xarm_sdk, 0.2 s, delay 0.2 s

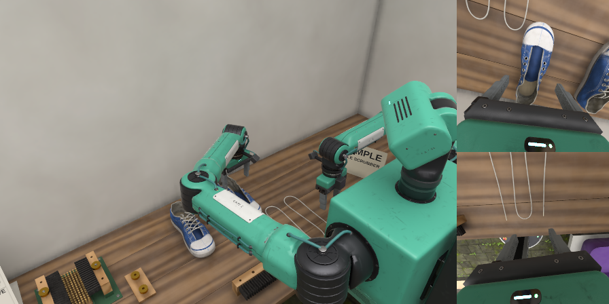R 375 -160 168, -8 -1 -100, 12 -99 1, 67. L 700 6 134, 0 0 -100, -8 100 0, 100. Base. Camera -200 650 1073, 67 -46 -59, -58 -81 -3
right.set_servo_cartesian([374.6, -159.7, 167.7, 179.7, 4.4, 6.9])
right.set_gripper_position(517)
left.set_servo_cartesian([700.2, 6.3, 133.5, -180.0, 0.2, -175.2])
left.set_gripper_position(776)
base.move(0.0, 0.0, 0.0)

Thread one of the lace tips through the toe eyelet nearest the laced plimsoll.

right.set_servo_cartesian([356.8, -88.2, 113.5, 179.9, 4.5, 7.0])
left.set_servo_cartesian([700.0, 6.5, 133.3, -179.9, 0.0, -175.2])
base.move(-0.1, 0.2, 0.0)
